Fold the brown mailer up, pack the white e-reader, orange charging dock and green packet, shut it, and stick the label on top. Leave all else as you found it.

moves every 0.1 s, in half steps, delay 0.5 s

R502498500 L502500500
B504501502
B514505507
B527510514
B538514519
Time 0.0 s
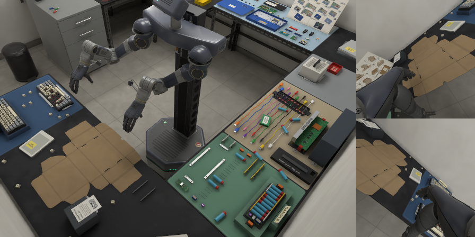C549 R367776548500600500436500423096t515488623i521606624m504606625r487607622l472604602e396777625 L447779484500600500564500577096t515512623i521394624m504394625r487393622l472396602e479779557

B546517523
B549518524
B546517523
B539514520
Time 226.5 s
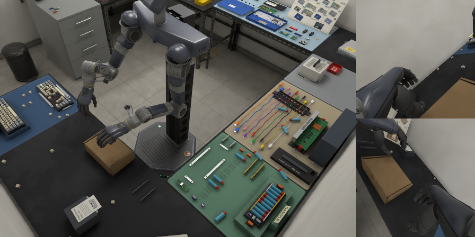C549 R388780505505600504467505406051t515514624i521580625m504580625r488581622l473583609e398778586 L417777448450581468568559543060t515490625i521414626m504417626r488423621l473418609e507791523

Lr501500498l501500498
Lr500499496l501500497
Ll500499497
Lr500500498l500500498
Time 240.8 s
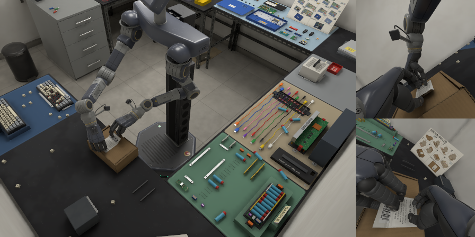C549 R409801460507600501544498410020t518530624i521566625m504564625r488566622l473569609e401761557 L423795477454574451550567554027t516476625i523435625m506434625r490459565l478460558e527780556

hold
Rt497496501m499506503 Ll500501501
Rt498495501
L498502498
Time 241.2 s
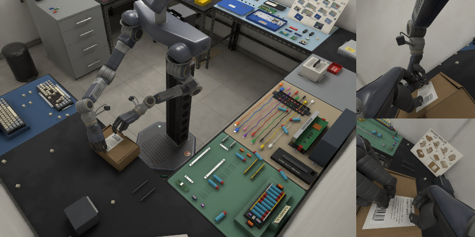C549 R409801460507600500544497410020t513530624i521566625m504565625r488566622l473569609e401761557 L425793479454574451550567554024t515473624i523435625m506434626r490460566l479460559e529779558

L498502496
Rt499494501
Rt500494502m499507503
hold
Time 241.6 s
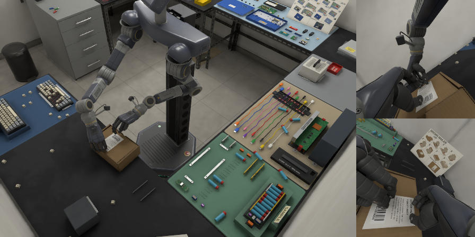C549 R409801460507600500544497410021t513530624i521566625m504565625r488566622l473569609e401761557 L425793479454574451551567554023t515472624i523435625m506434626r490460566l479461560e529779558

Rt500493502
R495516508t500489501i500503500m499510503r500503500l500503500 L502494502502500496500t500502500i500497500m500498499
R495498508t500488501m499511503 L511482511509500491500
R505488514t500488501m500510503e489504511 L517474517515500487500t500504500i500495500m500496500
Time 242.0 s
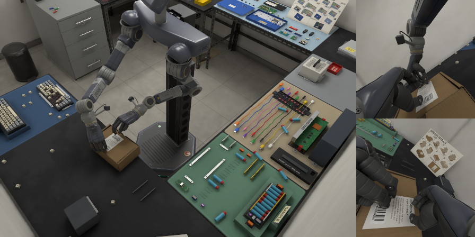C549 R409801460507600500544497410021t513530624i521566625m504565625r488566622l473569609e401761557 L425794479454574451551567554023t515472624i523435625m506434626r490460566l479461560e529779558

R526486530t501499500m500508502 L521472518515500487500i500497500
R533498539t501505499m501497498 L525474512513500489500t500505500i500496500m500495500
R520520524m501493497 L532476500509500491500
R505528508 L535478491509500491500t500505500i500496500m500495500
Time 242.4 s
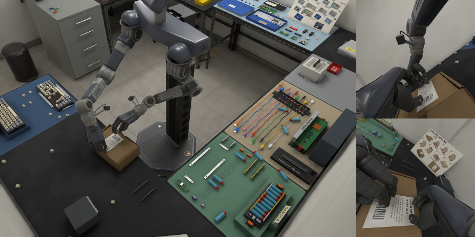C549 R408800461507600501544498410035t514520625i521568625m503573627r487569622l473571609e400761557 L427791480458578454553562557027t515474624i523432625m506432625r490460566l479461560e531779555

R500520502 L533482487509500493500i500497500
R498512504t500499500i500502500m500499500r500502500l500502500 L531482486509500493500t500505500i500495500m500496500
R498502504 L533480487509500493500m500497500
R501492508t500498500i500503500m500500501r500503500l500503500 L527482488506500494500
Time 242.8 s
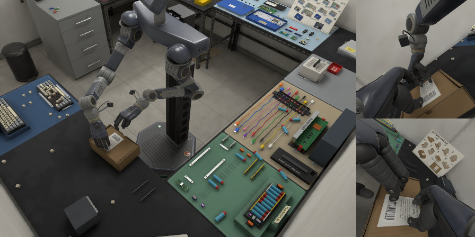C549 R413801466507600501543498410033t515523624i521569625m504573626r487569622l473571609e400766562 L432787482464585461558553562036t515478624i524428625m506428625r490460566l479461560e533781551

R507486513 L514490497502500496500
R515484519
R526490530 L502500504
R526506530
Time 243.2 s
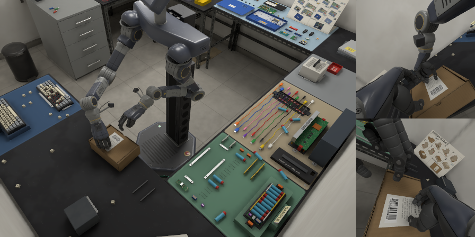C549 R413801466507600501544498410033t515523624i521570625m504572625r487570622l473573609e400766562 L440783479469589467561546565045t515483624i524423625m506423625r490460566l479461560e533781550

R513524517
R504528504
R502518500m500501500
R500512504t500499500i500501500m499504501r500502500l500501500
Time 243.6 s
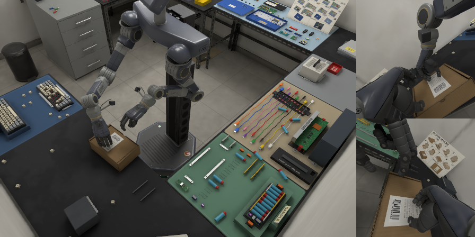C549 R416799470507600501544498410036t515521624i521572625m504572626r487572622l473575609e400769565 L441782478470590468561544566047t515484624i524422625m506422625r490460566l479461560e532782549

R500504504m499505501
R500496502t501497500i500503500m499507501r500503500l500503500
R500488502t501496501m500507502
R502474502t500496500i500504500m500509501r500504500l500504500
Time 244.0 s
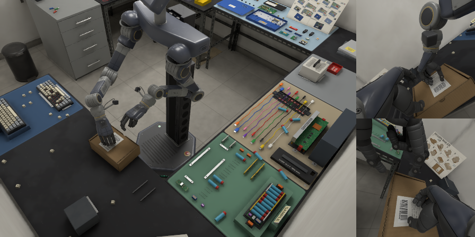C549 R418801471507600501544497410035t515521624i521572625m504570624r487572622l473575609e402771567 L441782478470590468561544566047t515484624i524422625m506422625r490460566l479461560e532782549

R502452502t500497500m500502500
R493442515496504500500t500496500i500505500m500502499r500505500l499505500
R477446542488512499500
R463454567484516499500t500495500i500505500m500503500r500505500l500505500
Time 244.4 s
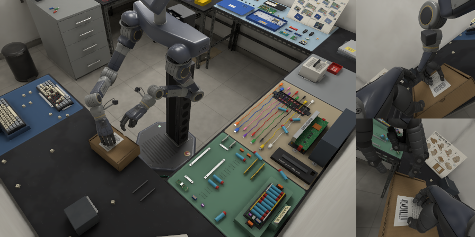C549 R418800471507600502544498410042t515519624i521575625m504577625r487575622l473577609e401770567 L441782478470590468561544566047t515484624i524422625m506422625r490460566l479461560e532782549

R458454575482518501500e500538574
R460456571482518501500t500495500i500505500m500505500r500505500l500504500
R465460565484516499500l500502500
R472470550488514499500l500502500
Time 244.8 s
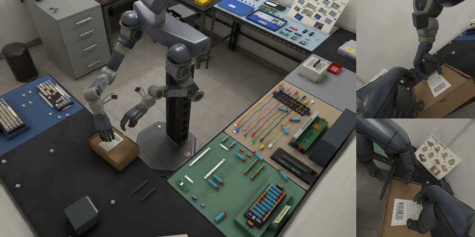C549 R414788477507600495538493408051t515514624i521580625m504580625r487581622l472583609e400771570 L441782478470590468561544566047t515484624i524422625m506422625r490460566l479461560e532782549

R484482531492508499500
R493492515
R498496506500500500500
hold
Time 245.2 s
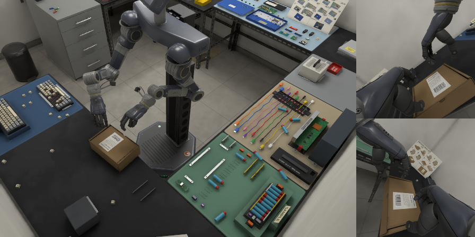C549 R407780490506598482527481406060t515509624i521585625m504585625r487586622l472587609e402779585 L441782478470590468561544566047t515484624i524422625m506422625r490460566l479461560e532782549

hold
hold
hold
R502500500 L502498502
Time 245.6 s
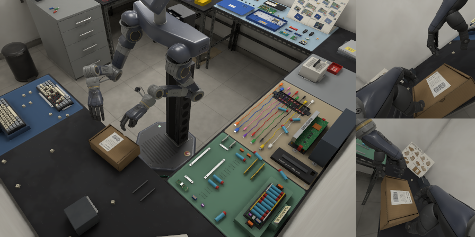C549 R404777494506597478523477405062t515509624i521585625m504586625r487586622l473588609e403781588 L441782478470590468561544566047t515484624i524422625m506422625r490460566l479461560e532782549

L504498504
hold
L502498502
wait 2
L500518522502496498500t500498500i500501500
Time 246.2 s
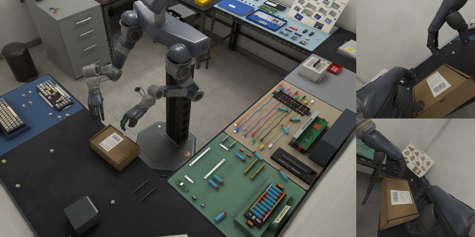C549 R404777494506597478523478405062t515509624i521585625m504586625r487586622l473588609e403781588 L441782478470590468561544566047t515484624i524422625m506422625r490460566l479461560e533781549

L499538542504492496500t500494500i500503500m500502500r500500499l500499499
L498546550506492494500t500499500i501500500m500500501r500500499
L498548548506492494500t500495500i500502500m500503500
L497556538502494498500t500498500i500503500m500503500r500500501l501500500
L494564526498496502500t500497501i500505500m500506500r500500501
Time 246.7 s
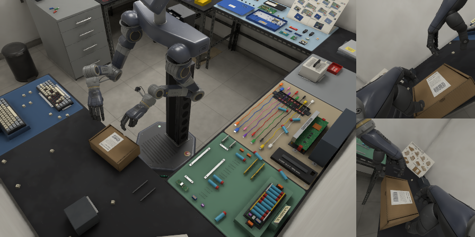C549 R404777494506597478523478405062t515509624i521585625m504586625r487586622l473588609e403781588 L441782479470590468561544566047t515484624i524422625m506422625r490460566l479461560e534780550

L493566517t500497500i500505500m500505500
L493564510498500502500t500498500i500501500m500501500
L494558500t500493499i499503500m500503499r500500498l500500499
L492550493t500499500i500501500m500501500r500500499l500501500
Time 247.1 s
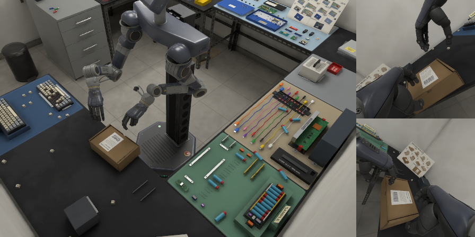C549 R404777494506597478523478405062t515509624i521585625m504586625r487586622l473588609e403781588 L441793489476592470558539571041t515480624i524424625m506424625r490460565l478460559e539775556

L489532485t500495499i500503499m500504499r500500499l500500499
L486516479t500503500i501500500m500500501r500500501l500500501
L484506479i500499500
L482502477i500499501m500496501
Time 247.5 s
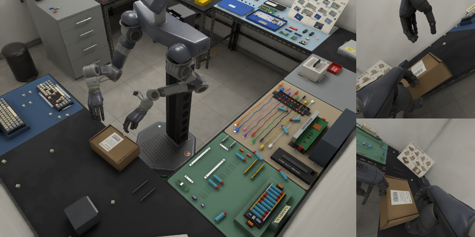C549 R404777494506597478523478405062t515509624i521585625m504586625r487586622l473588609e403781588 L439807492475591468557540571033t515477624i524429625m506429625r490460566l479461559e539773560

L482500475m500496501
L482498475m500496500
L482498477m500495501
L482498477
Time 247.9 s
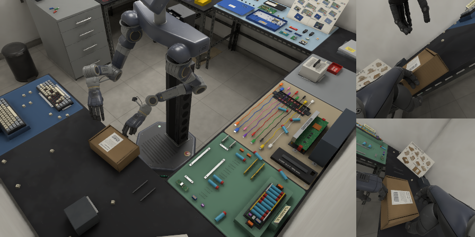C549 R404777494506597478523478405062t515509624i521585625m504586625r487586622l473588609e403781588 L436813488475591468557541571029t515475624i524430625m506433625r490460566l479461559e535777557

L482498477m501496501
L483496481
L498482498
L515464515t500502500i500498499m500494500
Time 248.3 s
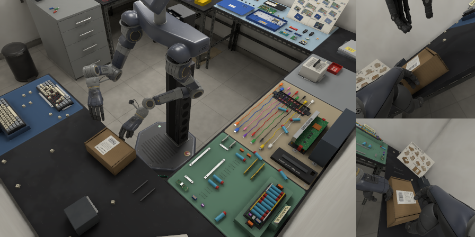C549 R404777494506597478523478405062t515509624i521585625m504586625r487586622l473588609e403781588 L432814483475591468557541571031t515477624i524430626m506432625r490460566l479461560e531781552

L529450514502500498500i500498500m500497500
L536440503504500496500t500504501i500495500m500498500
L537436493506500494500
L539436485508500495500t500505501i500496500m500498500
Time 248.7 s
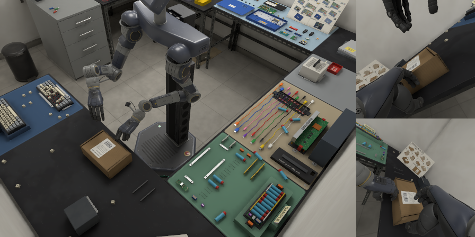C549 R404777494506597478523478405062t515509624i521585625m504586625r487586622l473588609e403781588 L429812479475591468557541571032t515477624i524430626m507429626r490460566l479461560e528784548

L542436471508500495500t500504500i500497500m499497500
L545438459507500492500
L546442453506500494500t500504500i500496500m500496500
L541450457506500494500t500503500
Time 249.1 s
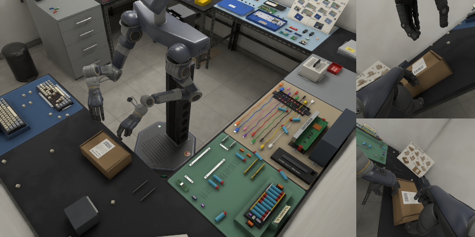C549 R404777494506597478523478405062t515509624i521585625m504586625r487586622l473588609e403781588 L435801480476593470558538572039t515480624i524427626m507425626r490460566l479461560e530783549

L526466472504502496500
L513482487
L506492496
hold
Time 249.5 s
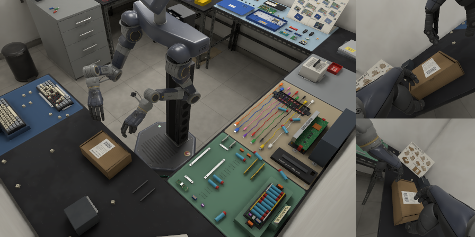C549 R404777494506597478523478405062t515509624i521585625m504586625r487586622l473588609e403781588 L445786472481595476559530575047t515484625i524423626m506422626r490460566l479461560e523786544

hold
hold
hold
hold
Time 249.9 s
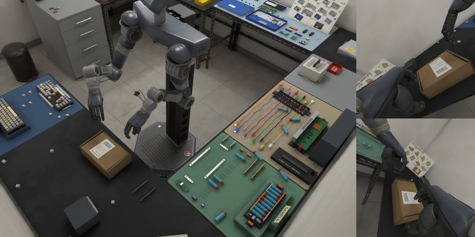C549 R404777494506597478523478405062t515509624i521585625m504586625r487586622l473588609e403781588 L449781467482596478561528575052t515486625i524420626m507420626r490460566l479461560e518789539

R505508486504496500500t500503500i500498500r500497500l500497500
R508516471508492501500t500510500i500494500m500498500r500495500l500495500
R509520463510488501500t500504500i500495500m500495500
R509520463512488501500t500504500i500495500r500495500l500496500
R509518463510490501500m500495500
R509518465510490501500t500504500i500498500m500499500r500495500l500495500
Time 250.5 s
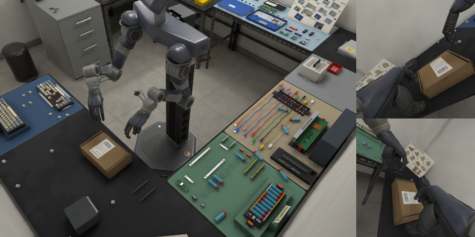C549 R404778494506598479524478405062t515509624i521585625m504586625r487586622l473588609e403780587 L449781467482596478560528575052t515486625i524420626m507420626r490460566l479461560e518789539

R509518465510488501500t501518497i500490499m500496499
R509518463510488501500t500504500i500495500m500495500r500495500l500496500
R509520463508488501500i500497500l500497500
R511520465508490501500t499496501i500499501m500496501r500496500l500496500
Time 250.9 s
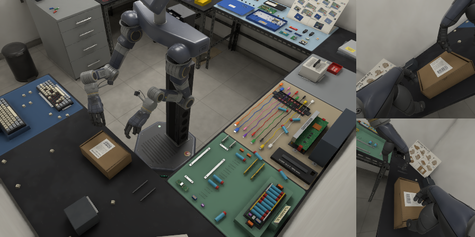C549 R406782486507599488532486406050t515515624i521579625m504581625r487580622l473582609e398775579 L449781467482596478560528575052t515486625i524420626m507420626r490460566l479461560e518789539

R515526467506492500500m500496500
R519532467504494500500t501508499i500496500m500499500r500497500l500497500
R525540468502498500500t500502500i500498500m500497500
R525542468t501507499i500495499
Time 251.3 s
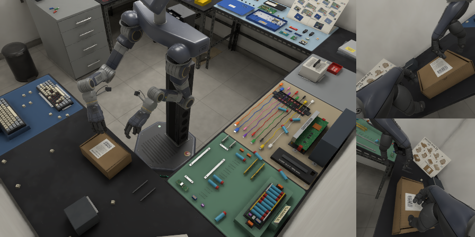C549 R408788476507600498542495409037t515523624i521573625m504576625r487574622l473577609e396769570 L449781467482596478560528575052t515486625i524420626m507420626r490460566l479461560e518789539

R516536481t501514497i500491498m500494499
R506526496t500498500i500501500m500499500
R502522504
R500520504
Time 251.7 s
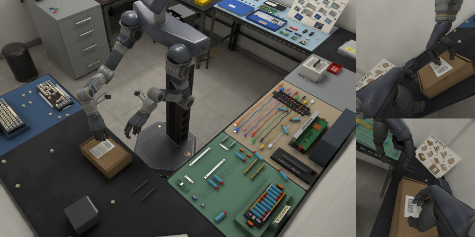C549 R411794470507600502546498411032t515525624i521570626m504573625r487571622l473573609e398765563 L449781467482596478560528575052t515486625i524420626m507420626r490460566l479461560e518789540

R500516504
hold
Rt500497501m500503502 L500500500
hold
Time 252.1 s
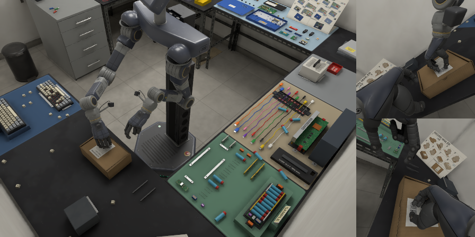C549 R414801466507600502545498411025t516528623i521568625m504569624r487570622l473573609e401766562 L449781467482596478560528575052t515486625i524420626m507420626r490460566l479461560e518789540

Rt499496501
Rt499496501m500504502
R498514506t499494502i500502500m500506503r500502500l500501500
R498506506t499493502m500507503
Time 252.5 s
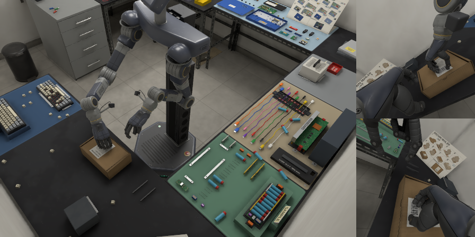C549 R414802466507600501545497411028t515526624i521570625m504568624r487570622l473573609e401766562 L449781468482596478560528575052t515486625i524420626m507420626r490460566l479461560e518788540

R498498506t499490501i500503500m500509503r500503500l500503500
R500492504m500510502
R500482502m500510502
R502466502t500499499i500503500m500507500r500503500l500503500
R500452506i500504500m500501499r500504500l499504500
R492452521496504500500t501499500i500504500r500504500l499504500e483498515
R485460537494510500500t501497500i500505500m500500499r500505500l500505500
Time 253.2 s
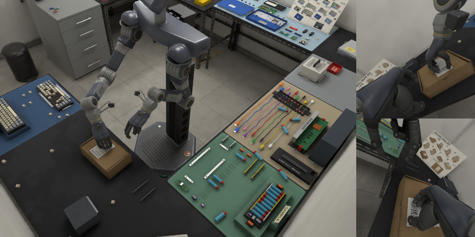C549 R413801466507600502545498411038t515519625i521572625m504572626r487573622l473575609e401766562 L449781467482596478560528575052t515486625i524420626m507420626r490460566l479461560e518789539

R480466549492512499500t500497500m500501499l500504500
R478468552490514501500t500497500i500504500m500502500r500504500l500504500
R478468554490514501500t500496500i500504500m500504500r500504500l500503500
R480468555492514499500l500503500
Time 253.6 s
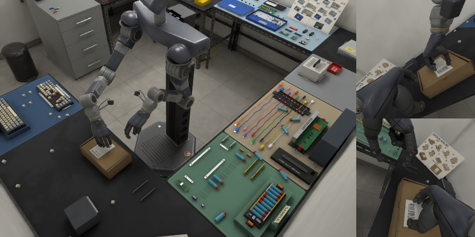C549 R413792467507600500544497410047t515516624i521577625m504579626r487577622l472579609e398765563 L449781467482596478560528575052t515486625i524420626m507420626r490460566l479461560e518788540

R478468554492514499500t500495500i500504500m500504500r500504500
R478470554492514499500m500503500l500503500
R478470554490514499500t500495500i500504500m500505500r500505500
R478468552490514501500i500503500l500504499
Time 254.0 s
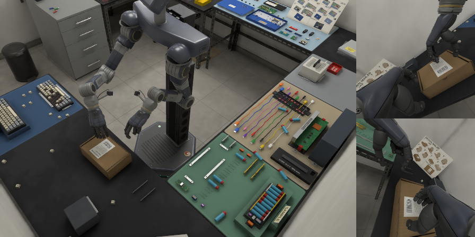C549 R408785478506599492535490407054t515513624i521582625m504581626r487582622l472584609e397772574 L449781467482596478560528575052t515486625i524420626m507420626r490460566l479461560e518788540

R480470549492514501500t500495500i500505500m500505500r500505500l500504499
R482474545494512500500l500504499
R488484531496506500500
R495492516498502500500
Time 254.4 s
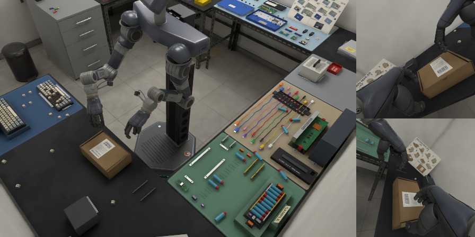C549 R403778490506599484524483404063t515508624i521586625m504586626r487586622l472588609e400777583 L449781467482596478560528575052t515486625i524420626m507420626r490460566l479461560e518788540

hold
hold
R502498500
hold
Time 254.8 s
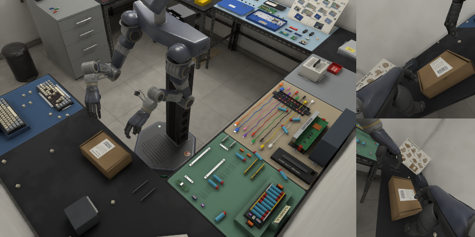C549 R399773498504598478516478404072t515503625i521590625m504591626r487591622l472593608e402780589 L449781467482596478560528575052t515486625i524420626m507420626r490460566l479461560e518788540

hold
hold
hold
hold
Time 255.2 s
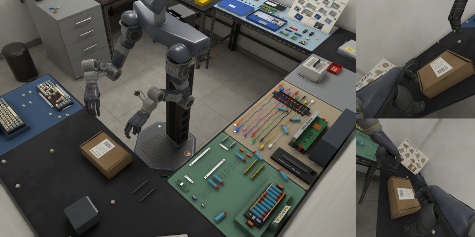C549 R399772499504597478515478404073t515503625i521591625m504591626r487591622l473592608e402781590 L449781467482596478560528575052t515486625i524420626m507420626r490460566l479461560e518788540

hold
hold
hold
hold
